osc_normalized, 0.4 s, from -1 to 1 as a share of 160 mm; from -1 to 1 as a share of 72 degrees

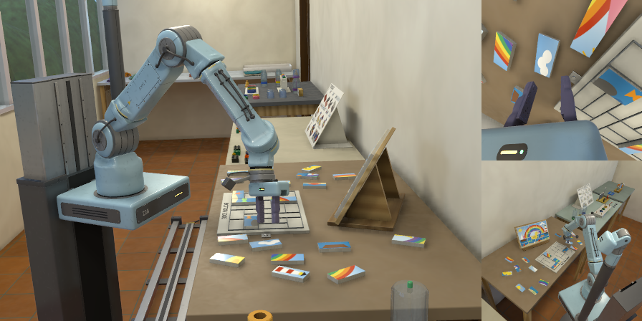R 610 -145 57, 12 -28 -95, -91 36 -22, 41. Base. Camera 1148 -1311 532, -44 86 -25, 90 44 -4

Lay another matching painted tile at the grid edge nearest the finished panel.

[0.395, -0.327, -0.012, 0.177, -0.014, -0.412, -0.14, 0.000, 0.000, 0.000]
